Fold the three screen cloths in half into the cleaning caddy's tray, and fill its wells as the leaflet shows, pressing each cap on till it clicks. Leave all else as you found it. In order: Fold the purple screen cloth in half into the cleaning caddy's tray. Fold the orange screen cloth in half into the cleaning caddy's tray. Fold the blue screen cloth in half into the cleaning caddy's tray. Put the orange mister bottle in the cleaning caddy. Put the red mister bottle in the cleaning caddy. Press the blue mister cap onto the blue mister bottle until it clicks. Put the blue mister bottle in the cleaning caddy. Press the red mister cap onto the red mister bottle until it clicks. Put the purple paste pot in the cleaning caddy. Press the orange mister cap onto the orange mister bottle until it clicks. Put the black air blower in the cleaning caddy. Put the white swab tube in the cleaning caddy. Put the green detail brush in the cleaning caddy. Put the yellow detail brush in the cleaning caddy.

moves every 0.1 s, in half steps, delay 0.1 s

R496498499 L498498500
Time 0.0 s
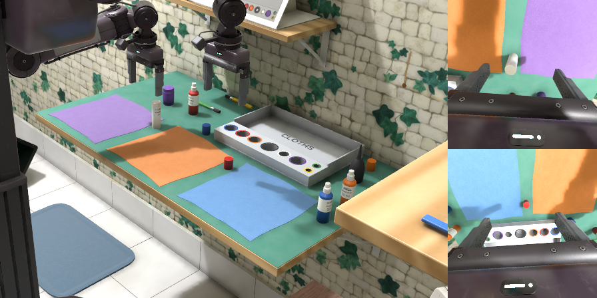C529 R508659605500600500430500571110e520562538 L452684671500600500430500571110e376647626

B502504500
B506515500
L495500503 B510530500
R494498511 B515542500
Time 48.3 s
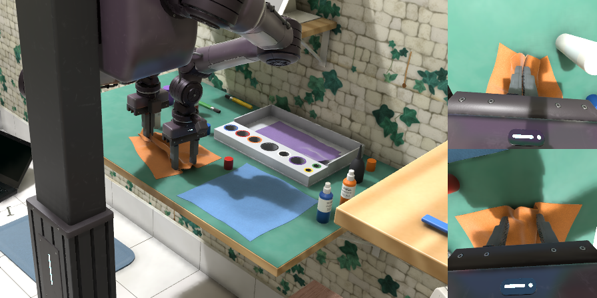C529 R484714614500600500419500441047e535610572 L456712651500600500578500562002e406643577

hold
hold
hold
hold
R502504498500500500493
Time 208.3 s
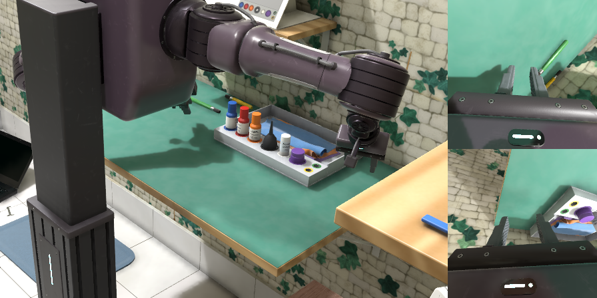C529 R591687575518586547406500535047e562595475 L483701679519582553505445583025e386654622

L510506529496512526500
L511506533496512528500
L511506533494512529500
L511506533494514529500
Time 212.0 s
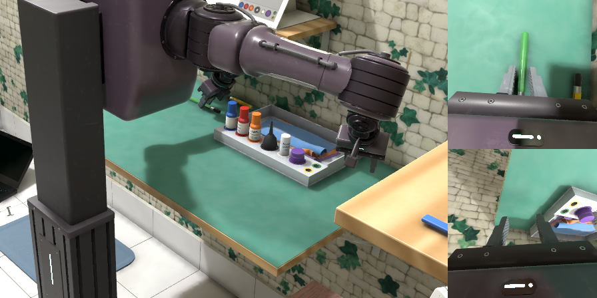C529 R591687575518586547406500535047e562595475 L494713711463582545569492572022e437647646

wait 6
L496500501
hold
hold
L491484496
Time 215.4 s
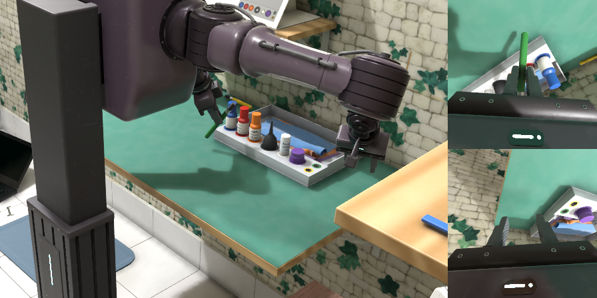C529 R591687575518586547406500535047e562595475 L508691636542586530487473595013e395661613

L551486444496486472500
L560488441495486474500
L566490441495488476500e606484566
L570490442496490479500e612494532
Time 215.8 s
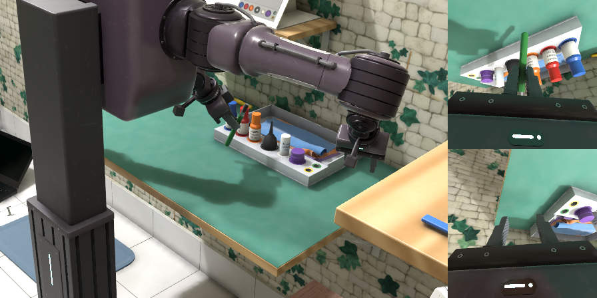C529 R591687575518586547406500535047e562595475 L519688624556576533471481594013e406653638

L572490444496490481500e613498508
L575490449498490483500e606498490
L576492451497492485500e598502474
L576492451498492483500e588504464
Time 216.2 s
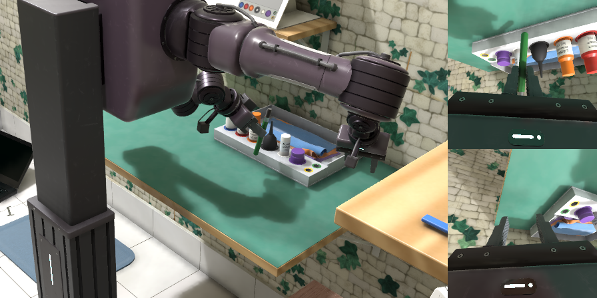C529 R591687575518586547406500535047e562595475 L536686612564568536461489591013e431652642

L574490453498492483500e580504454
L575490455498492483500e569504445
L577492464497492485500e558506441
L572498491498494489500e531512450
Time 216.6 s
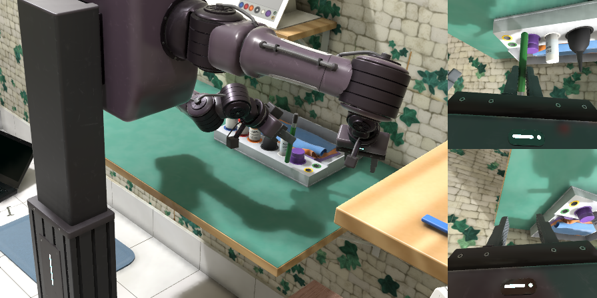C529 R591687575518586547406500535047e562595475 L552685603569562539455495589013e450652633

L564504524497498493500e508514463
L546508534
L526508530
L510504519
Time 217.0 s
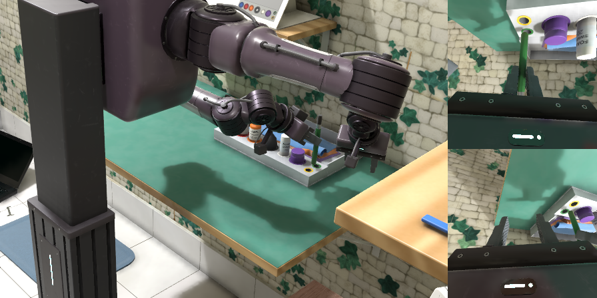C529 R591687575518586547406500535047e562595475 L569685604571557540451499587013e454654624

hold
hold
L498498500
hold
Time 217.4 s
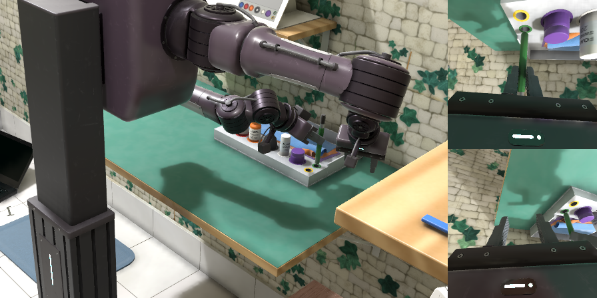C529 R591687575518586547406500535047e562595475 L571686606571558540451500587013e454654624

L498502502
L498506502
L498508502
L496506499
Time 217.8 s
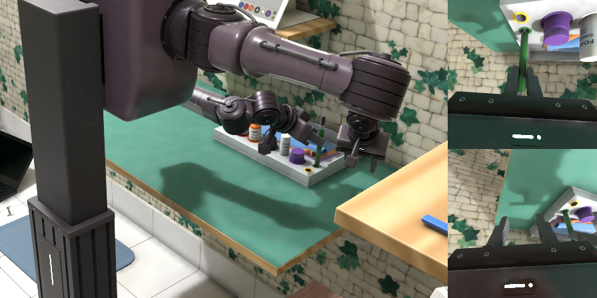C529 R591687575518586547406500535047e562595475 L571687606571558540451500587013e454654624

L496506499
L496508499
hold
hold
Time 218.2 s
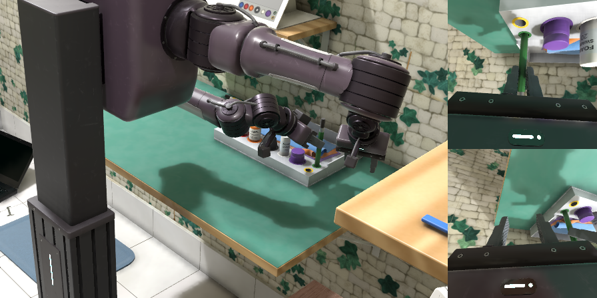C529 R591687575518586547406500535047e562595475 L571689606571558540451500587013e453655623

hold
L498504500
L498512500
L498514500
L496512499
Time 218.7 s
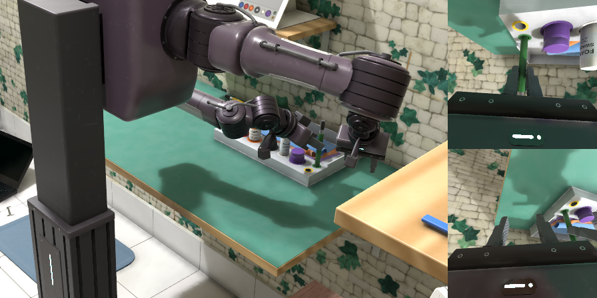C529 R591687575518586547406500535047e562595475 L571691606571558540451500587013e453655622

L496510501
L496510501
L498508502
L498504500
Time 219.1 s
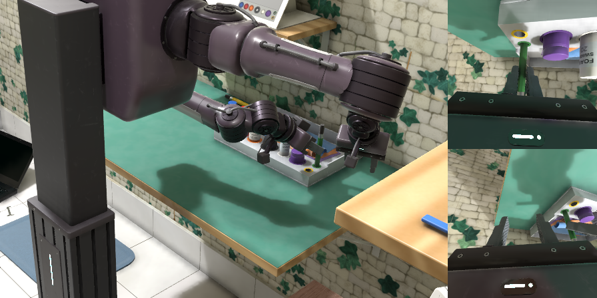C529 R591687575518586547406500535047e562595475 L571694606571558540451500587013e453656622

L498502500
L496500499
hold
hold
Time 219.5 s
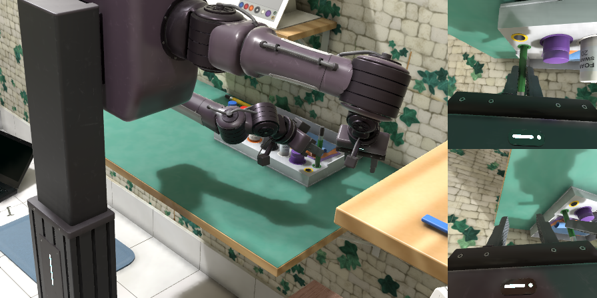C529 R591687575518586547406500535047e562595475 L571695606571558540451500587013e453656621

L498498502500500500511
hold
hold
hold
L496498499
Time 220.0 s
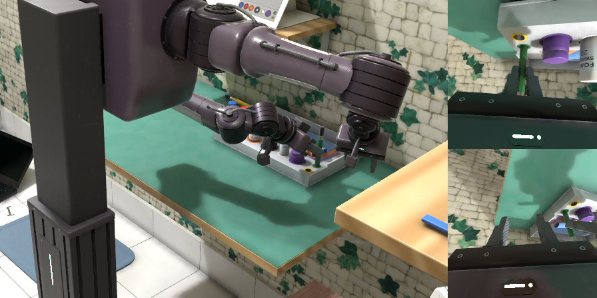C529 R591687575518586547406500535047e562595475 L571695607571558540451500587015e453656621

hold
hold
hold
hold
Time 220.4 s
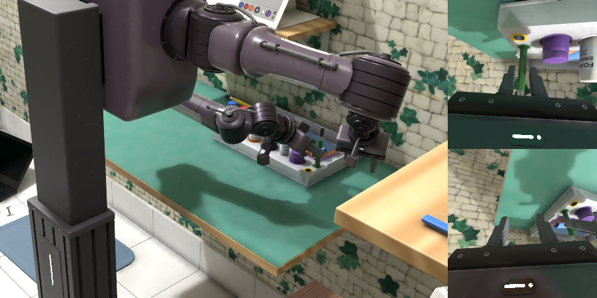C529 R591687575518586547406500535047e562595475 L571695606571558540451500587024e452656621

L485492493
L470482485
L453468480498498498500
L441458479495496495504
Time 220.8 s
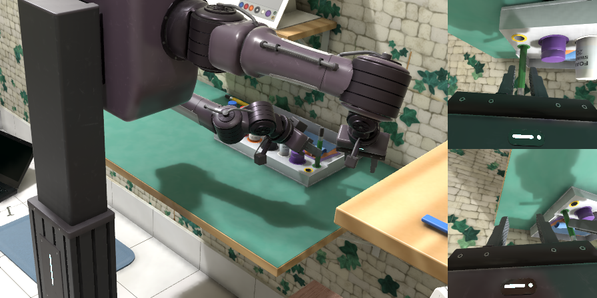C529 R591687575518586547406500535047e562595475 L568693605571558540451500587024e451656623

L440454493486494489500e474496535
L444450512479490485506
L446450521475488484500
L448450522473488482509
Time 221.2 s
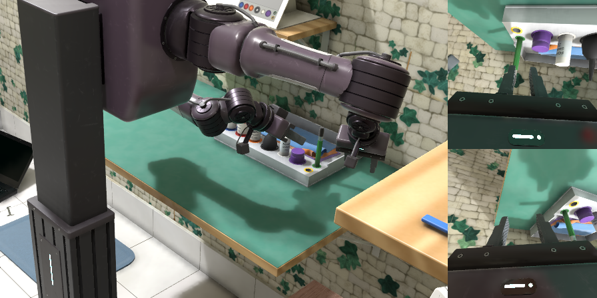C529 R591687575518586547406500535047e562595475 L556683604574556537448512585024e445655630

L450448522473488482500
L450448522475488482503
L450450522475488482500
L450450522475488482500e441498516
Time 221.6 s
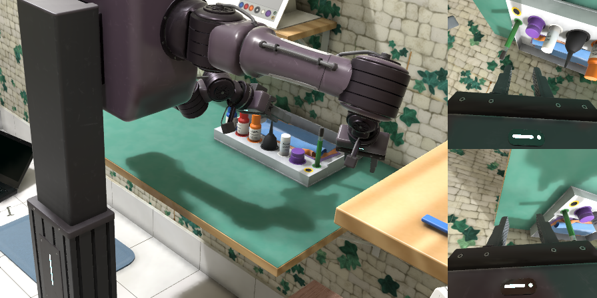C529 R591687575518586547406500535047e562595475 L545672608578554533444535575036e432657634

L452454524477488483500e444494514
L453460529477486485506e445496509
L456468533476482487500e452496506
L459476538478478487503
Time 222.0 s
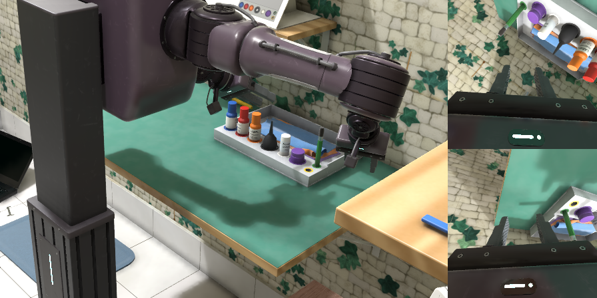C529 R591687575518586547406500535047e562595475 L535662614581550530443555561042e419656637

L462484541480476489500
L464490543479476493503
L467496546480476496500
L469504550482474496503
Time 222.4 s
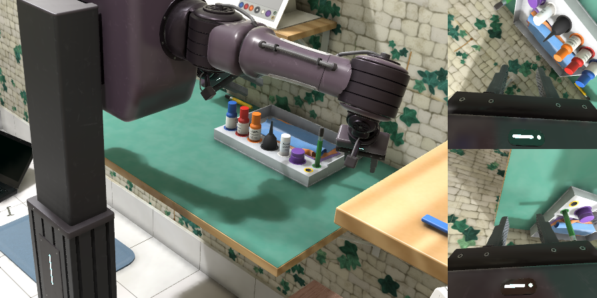C529 R591687575518586547406500535047e562595475 L527659623579550536439569540048e411655637

L471508549482472498500e490498500
L473508549482472498503e498498502
L473510549482472498500e496500499
L471510549482472500503
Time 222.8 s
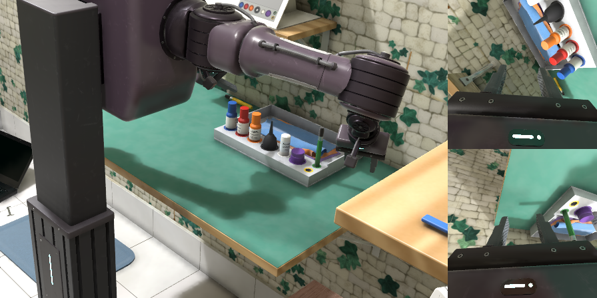C529 R591687575518586547406500535047e562595475 L521660633573553543435573520054e407654637

L471510549482472500500
L473510549484472499503
L473510549484472499500
L471510549482472500503
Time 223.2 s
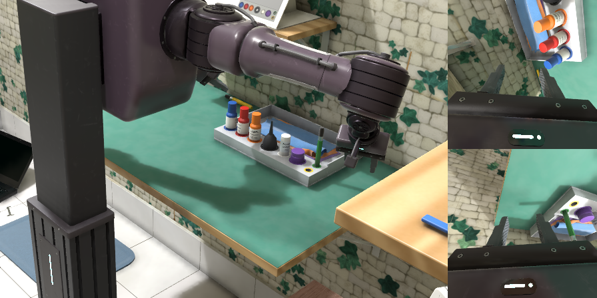C529 R591687575518586547406500535047e562595475 L515663645562560550434575492060e406655636

L471512547482474500500e495508487
L471510547482474498503e498508481
L471510547482472498500
L473510547484472499503
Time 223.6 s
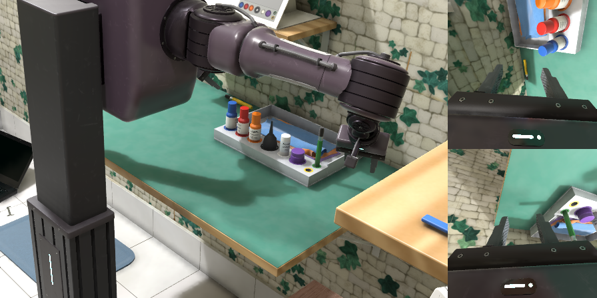C529 R591687575518586547406500535047e562595475 L510665656552567553438572468066e405656633

L474510545484474501500
L474508544484476499500
L481506533488480499500
L486504519494488501500
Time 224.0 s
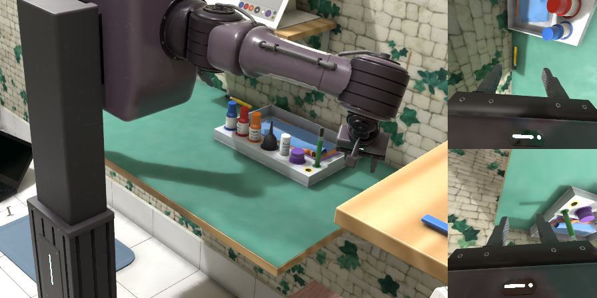C529 R591687575518586547406500535047e562595475 L504668666541574553448567447069e407658631

L489500512498494500500
L493500503498498500500
hold
hold
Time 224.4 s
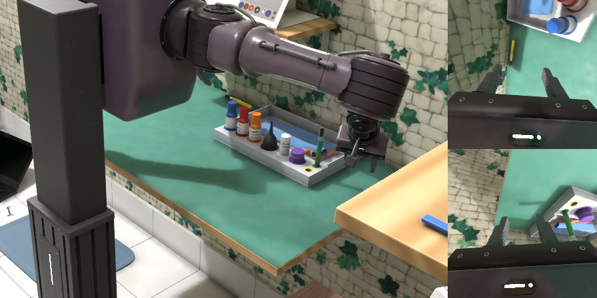C529 R591687575518586547406500535047e562595475 L503668669538576553451565442069e408657633

hold
L498500500
hold
L498504500e499508494
R496496499e500510500 L498512500e499516496
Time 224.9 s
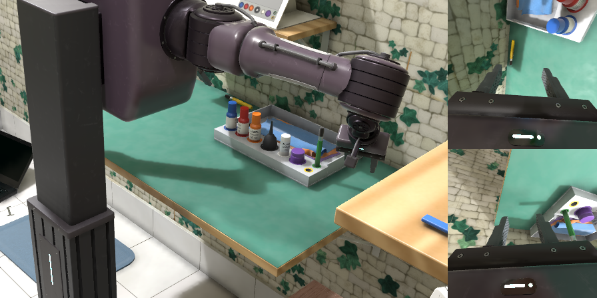C529 R591687575518586547406500535047e562595475 L503668669538576553451565442069e408657633

Re500516498 L496518499e502522498
Re498522498 L496522499e504526499
Re498526498 L498528500e503532497
Re497530495 L498532500e503536497
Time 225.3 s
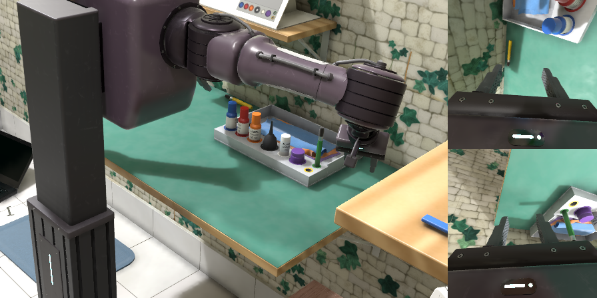C529 R591687575518586547406500535047e561598474 L503673669538576553451565442069e408662632

R498496500e497534495 L496534499e504538499
Re498536498 L496538499e504540499
Re498536498 L498540500e504542499
Re498536498 L498540500e504542499
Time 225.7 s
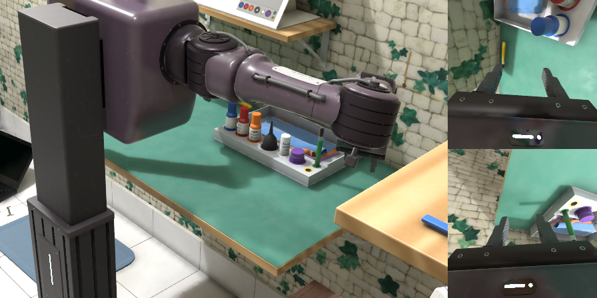C529 R591687575518586547406500535047e560606472 L503682669538576553451565442069e408670632

Re500536500 L498536500e502540498
Re502534500 L498534500e502538498
Re502532502 L496532499e502536498
R498498502e502528502 L496528499e504532499
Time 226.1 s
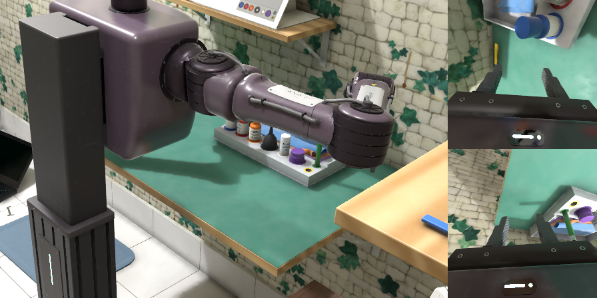C529 R591687575518586547406500535047e559614471 L503690669538576553451565442069e408679632

R498502500e503522503 L498524500e504526499
Re503516505 L498518500e505520497
L498510500e503514497
R496500499 L498504500e503508497
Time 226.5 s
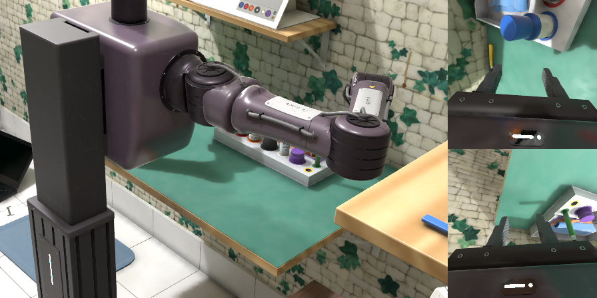C529 R591687575518586547406500535047e559619471 L503695669538576553451565442069e408684632

hold
hold
L494502511496496499504
L491504525490494498509
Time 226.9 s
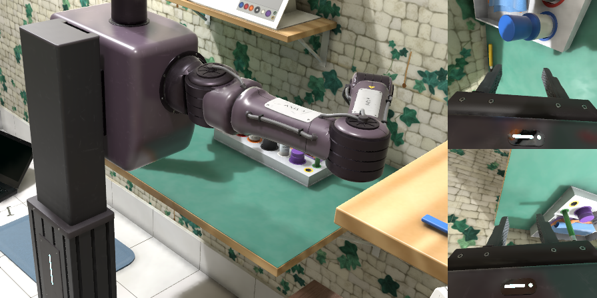C529 R591687575518586547406500535047e559620471 L503696669538576552451565442069e408685632

L487508540485490495500
L482512553479486493515
L481516561477484495500
L480516565475484494506
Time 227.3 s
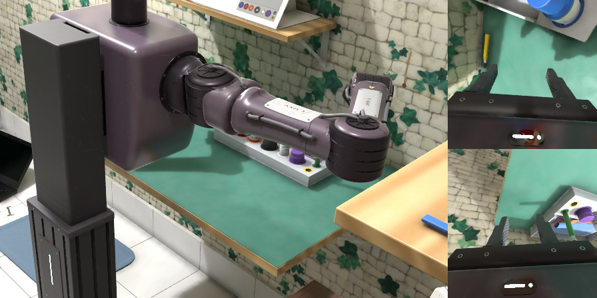C529 R591687574518586547406500535047e559620471 L500698679537582545459557429084e417692618

L477514569475482493500
L477514567475482493506
L480514565475484494500
L484512564475488494504
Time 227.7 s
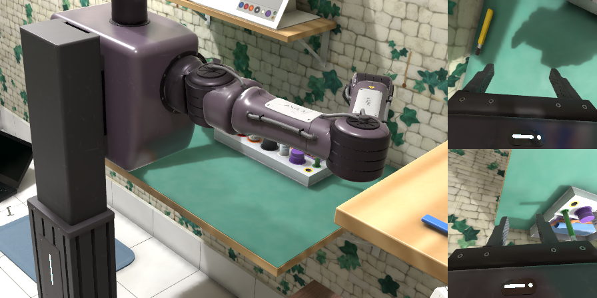C529 R591687575518586547406500535047e559620471 L496702694536588532471543414096e433692616

L494512556475496494500
L507512544475506494503
L518510532477516495500
L522506523479522495500
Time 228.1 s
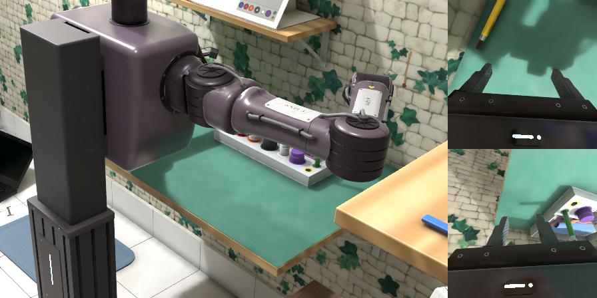C529 R591687575518586547406500535047e559620470 L497705706539591514472526407103e445686624

L523504515482524496500
L525504509484524497504
L527504506484526497500
L527504508484526497500
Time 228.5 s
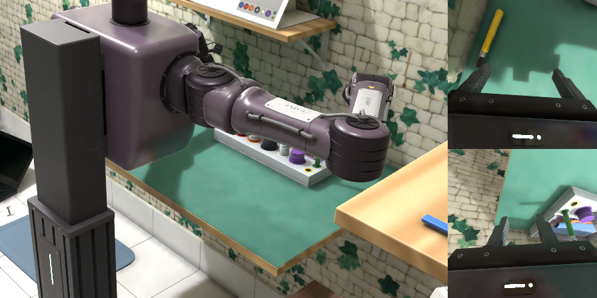C529 R591687575518586547406500535047e559620470 L503706709542591493455513412107e454677633

L525504507486526497500
L523504505486526497503
L521502507486524497500
L519500506486524497500
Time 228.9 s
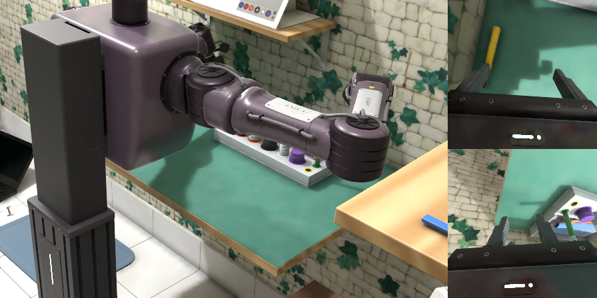C529 R591687575518586547406500535047e559620470 L509708710540588473438504422110e460667641

L516500503490518498500
L510500502495512497500
L504500501497506497500
hold
